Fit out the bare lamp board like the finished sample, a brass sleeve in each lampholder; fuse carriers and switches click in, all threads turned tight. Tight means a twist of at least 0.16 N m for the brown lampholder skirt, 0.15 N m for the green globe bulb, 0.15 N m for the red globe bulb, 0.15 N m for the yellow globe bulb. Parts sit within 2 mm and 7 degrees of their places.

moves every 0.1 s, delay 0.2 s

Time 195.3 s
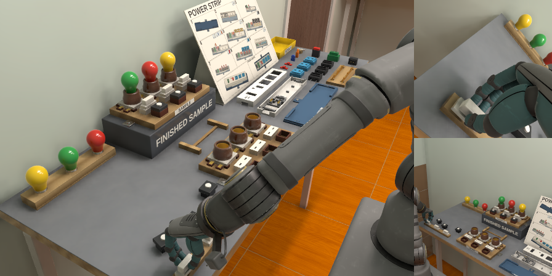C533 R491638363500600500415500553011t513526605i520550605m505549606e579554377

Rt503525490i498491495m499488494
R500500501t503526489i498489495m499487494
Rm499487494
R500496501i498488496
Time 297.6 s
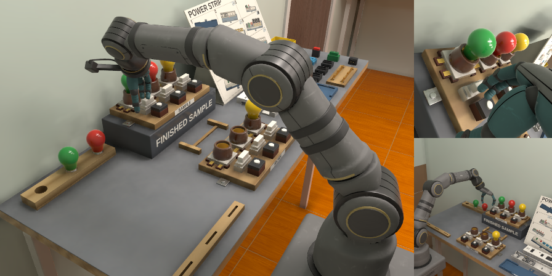C533 R458611456501600500507500600056t513505604i520574605m505574605e526565388

R450520488500468501500
R466519492500478501500
R481517496500487501500
R492511499
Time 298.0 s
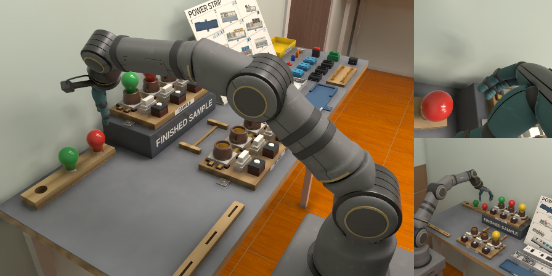C533 R440616450501600500467500594056t513505604i520574605m505574605e520571391

hold
hold
hold
hold
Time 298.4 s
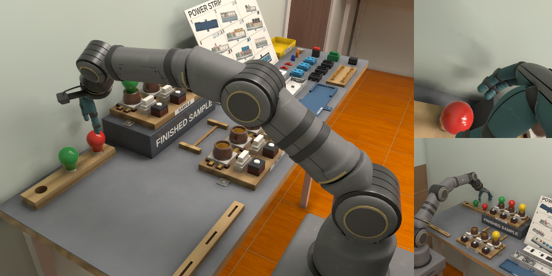C533 R433621449500600500453500588056t513505604i520574605m505574605e519574393

hold
hold
hold
R501500501
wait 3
R500504501
R500510502
R499516502
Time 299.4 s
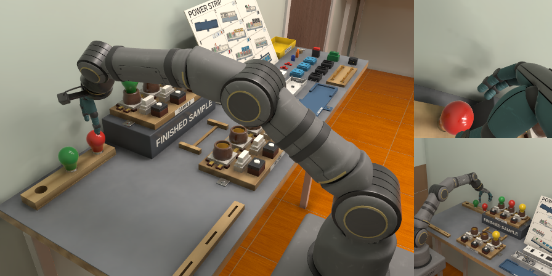C533 R433621449500600500453500588056t513505604i520574605m505574605e519574393

R499519502
R499519501
R500518501t500504500i500497500m500497500
R500514500t500506500i500495500m500495500
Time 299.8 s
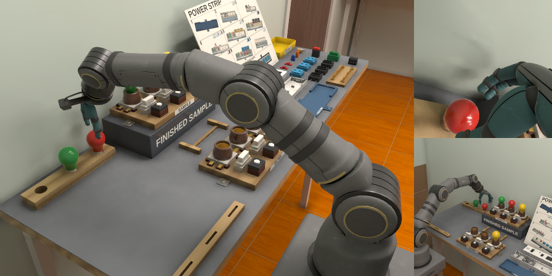C533 R433625449500600500453500588056t513505604i520574605m505574605e518574393

R501510500t500506500i500495500m500495500
Rt500505500i500495500m500495500
R500502501t500504500i500495500m500495500
Rt500504500i500495500m500495500
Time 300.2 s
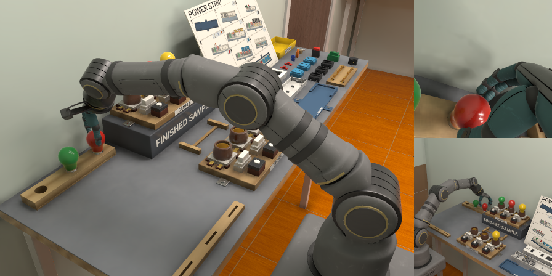C533 R433630449500600500453500588047t513510604i520569605m505570606e518575393

Rt500504500i500495500m500495500
Rt500500501i501500500m500499500
R501500500t500507500i500498500m500497499
Rt501514498i499495499m500495498
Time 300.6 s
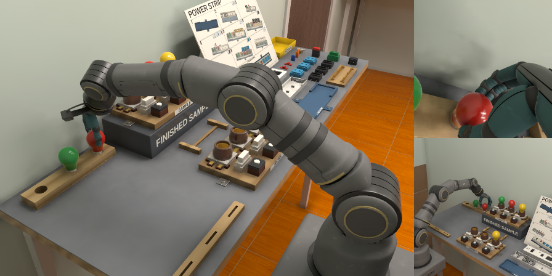C533 R433631449500600500453500588040t513512604i520565605m505565606e518575393

Rt501518497i499493499m500493498
Rt501516497i499493499
Rt501517497i499491499m500490498
R500497501
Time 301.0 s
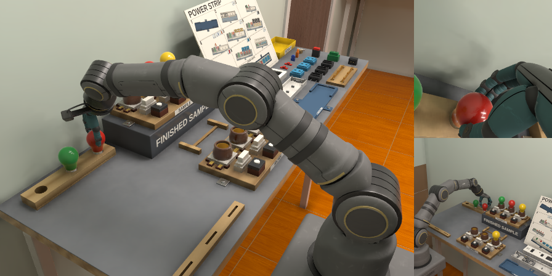C533 R433631449500600500453500588038t513514605i520564605m505564605e518575393

R500491501
R500480501
R501466500
R506456501500496500500
R514453502500491500500
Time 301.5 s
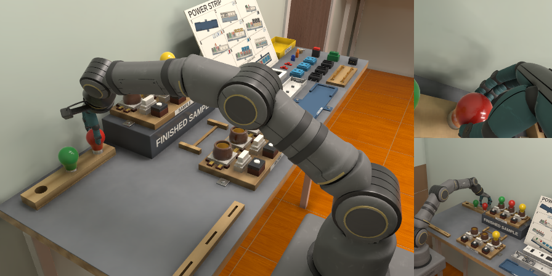C533 R433630449500600500453500588037t513514605i520564605m505564605e518575393

R529456504499481500500
R544464506499471500500
R557473507500463500500
R564481507500458500500
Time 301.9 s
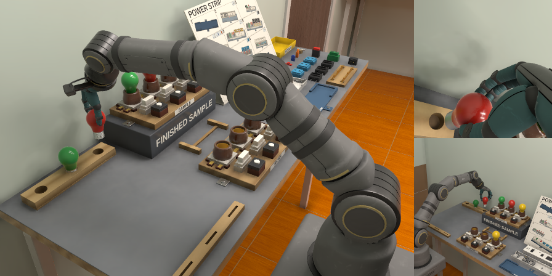C533 R436615450500600500446500584037t513514605i520564605m505564605e523570393

R567488507500456500500
R568494508500455500500
R567498508500455500500
R567501508500455501500
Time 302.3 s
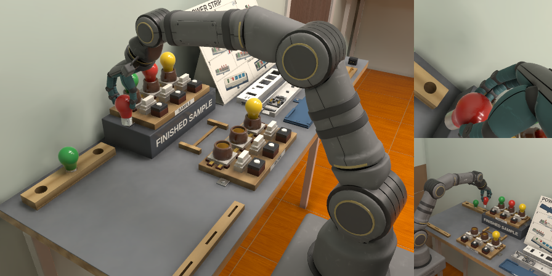C533 R455608452500600500416500554037t513514605i520564605m505564605e542557395

R566503508499455501500
R567505508499455501500
R567506509499454500500
R567508509499454500500
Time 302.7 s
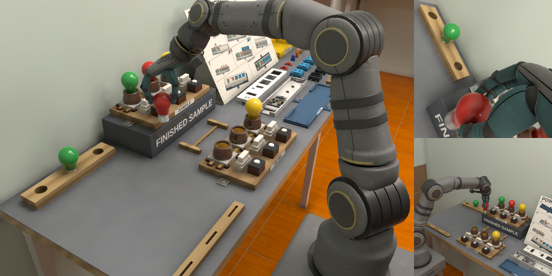C533 R477608454500600501400500508037t513514605i520564605m505564605e554554397

R567510509499455500500
R566512508499456500500
R562512507499459500500
R554512507499463499500
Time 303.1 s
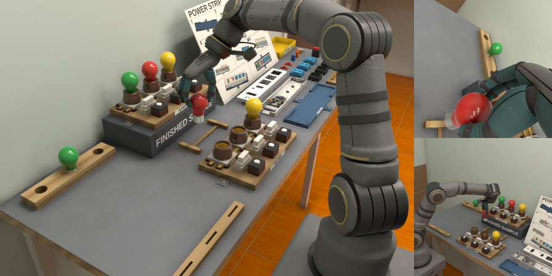C533 R498610457500600501409500459037t513514605i520564605m505564606e559556403

R543511506499471499500
R530510504499479499500
R519507502499488499500
R509504501499494499500
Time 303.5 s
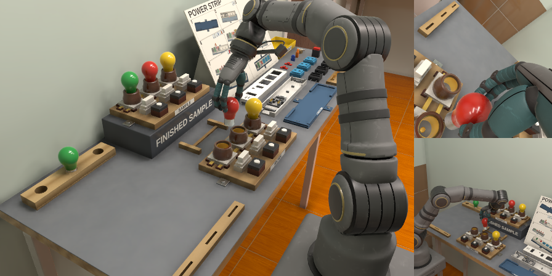C533 R515614459499600501433500426037t513514605i520564605m505564605e562559409

hold
hold
hold
hold
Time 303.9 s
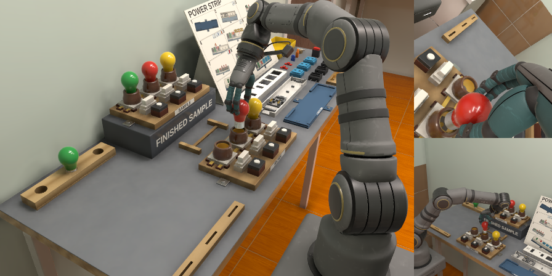C533 R520616460500600500441500419037t513514605i520564605m505564606e562560411

hold
hold
R499500500
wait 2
R499502500
R499503499
R499505499
R499506499
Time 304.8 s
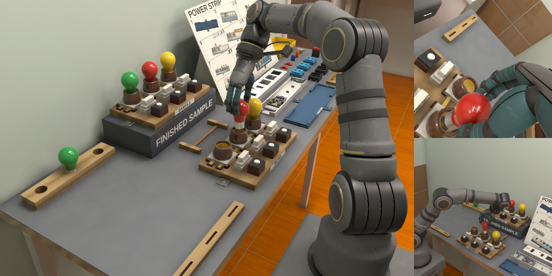C533 R520616460500600500442500419037t513514605i520564605m505564606e562561411

R500507500
R500508500
R500508500
R500507500
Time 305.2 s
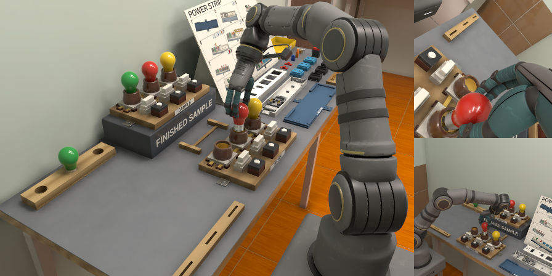C533 R520618459500600500442500419037t513514605i520564605m505564606e562561411

R500507500
R500506500501500500500
hold
Rt501518496m500492498
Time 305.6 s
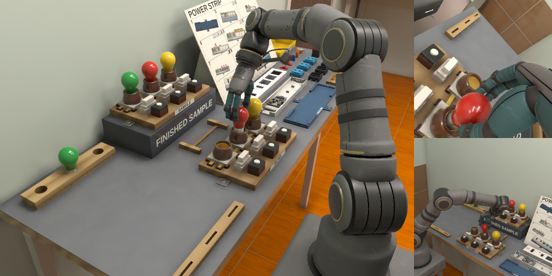C533 R520620459500600499442499419037t513514605i520564605m505564606e562561412

hold
hold
R499502500500519500500
R499502500500538500500
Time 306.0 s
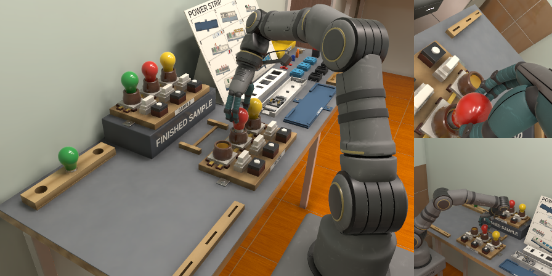C533 R520621459500600500441500419037t513514605i520564605m505564605e562561411

R499502500500554500500
R500502500500560500500
R500502501499562500500
R500502501499563501500
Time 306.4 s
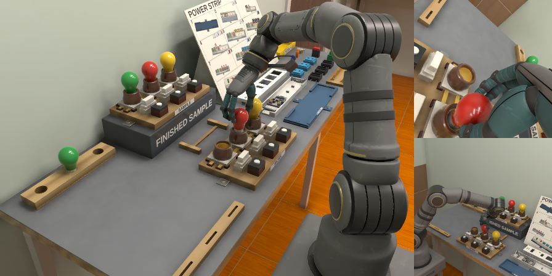C533 R520621459500600501415500447037t512513605i520563605m505563605e564557406

R500502501500563501500
R500502501500563500500
R500502500500561500500
R500502500500559500500
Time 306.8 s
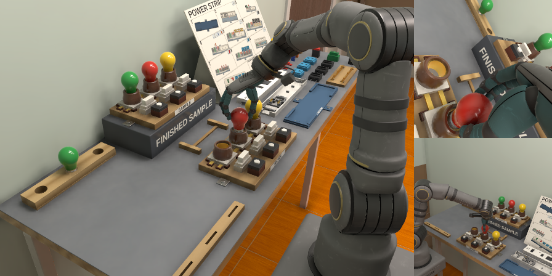C533 R520622459500600500401500512037t512513605i520563605m505563605e565551390

R500502500500555500500
R500502501500552500500
R500502501501550500500e487502474
R500502501501548500500
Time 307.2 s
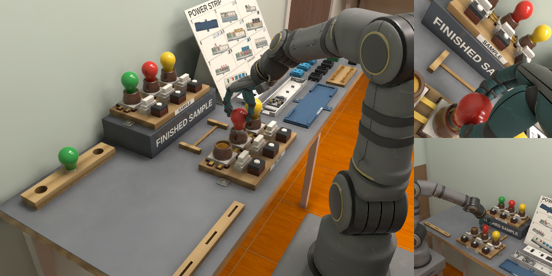C533 R520622459500600500428501569037t512514604i520564605m505564605e564549375

R500502500501548500500
R500502500500549500500t503518496
R500502500500552500500e463508490
R500501501500556500500
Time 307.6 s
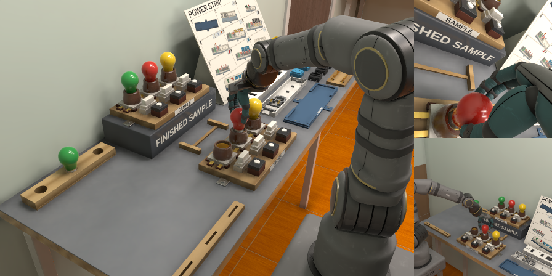C533 R520622459500600500472500596037t512514604i520564605m505564605e560549368

R500501501500559500500e445516498
R500501501500562500500
R500502500500563499500
R500503500500563499500
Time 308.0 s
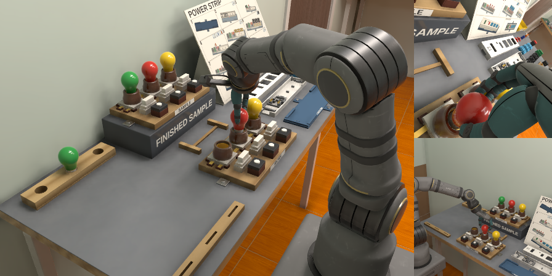C533 R520622460499600500532500595037t513514604i520564606m505564605e547552365

R500503500499562499500
R499503500499560500500
R500502500499554500500
R500502500499545500500t502513498i499493499m500493499
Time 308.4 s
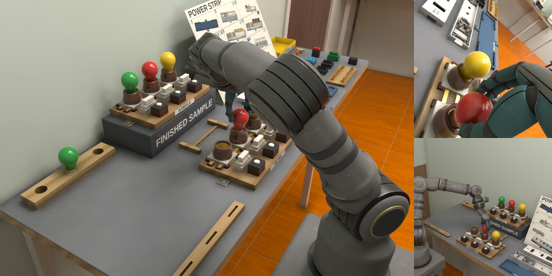C533 R520622459500600501586500552037t513514604i520564606m505564606e527562369

R500502500499532500500t501504500i500498500m500498500
R500502500500521500500t500499500i500501500m500501500
R500501500500511501500t500499500
R500501500500504501500t500499500i500502500m500502500
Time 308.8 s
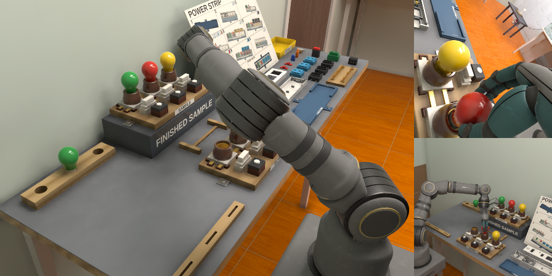C533 R520622459500600500600500506039t513513605i520565606m505564606e517572379

R500499500500494501500t500498500i500502500m500502500e505493495
R500499501500483500500t500495500i500506500m500506500
R500498501500465500500t500494500m500506500
R500498501500449500500t500496500
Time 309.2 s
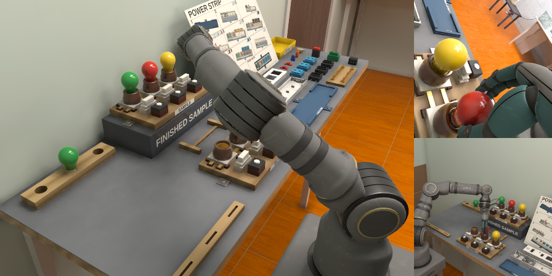C533 R520623459500600500600500503044t513511605i520567606m505567606e516573381

R500498500500438500500e543462460
R500499500500433500500
R500499500501432500500
R499500500501432500500
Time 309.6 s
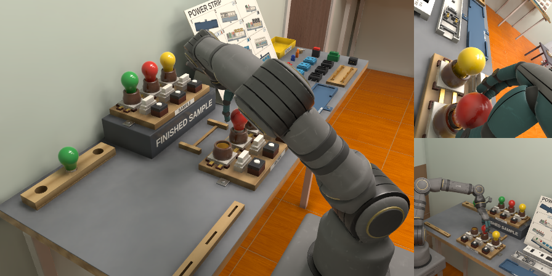C533 R520622460499600500589500545053t513506605i520572606m505572606e523565371

R499502500500432499500
R499504500500432499500
R499504500500435499500
R499503500500439500500
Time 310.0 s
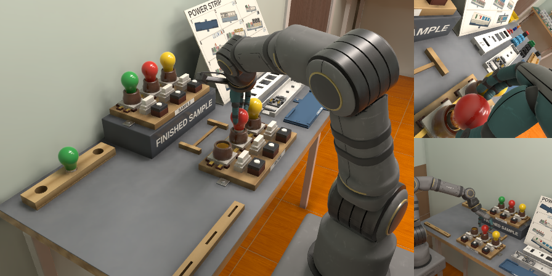C533 R520621459499600500525500597053t513506605i520572606m505572606e545553365

R500501501501442500500
R501501502501443500500
R501500502501442500500
R500499502501438500500
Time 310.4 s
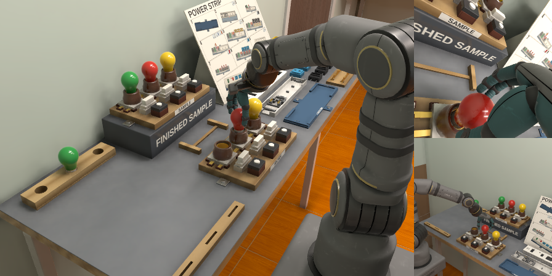C533 R520622459500600499458501591053t513506605i520572606m505572606e561549368

R499499502501434501500
R499499502501432501500
R499499501500431501500
R500499501500431501500
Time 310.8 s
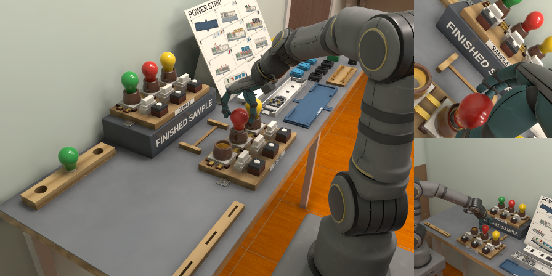C533 R520622459501600500411501545053t513506605i520572606m505572606e565549378

R501499500500431501500
R501500500500431501500e496523556
R501500500500435500500t500504500i500497500m500496500
R501500501499445500500t500506500i500496500m500495500
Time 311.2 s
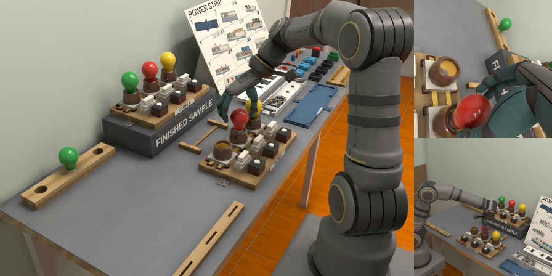C533 R520622459500600501404500471053t513506605i520572606m505572606e563552395

R501500501499459500500i500496500m500495500
R501500501499476500500t500505500i500495500m500494500
R500500500t499499500i500495500m500494500
Ri500495500m500494500
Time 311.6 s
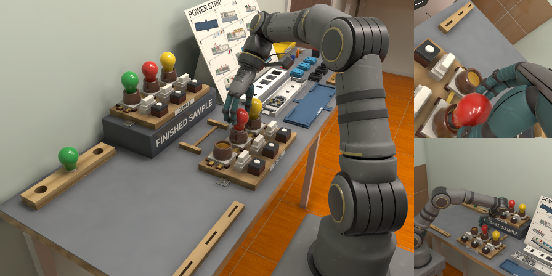C533 R520622459500600500437500422045t513511605i520568606m505568606e561559409

Ri500494500m500499500
Ri500494500
Rt500502500i499499500m500498499
Rt500509499i499497499m500495498
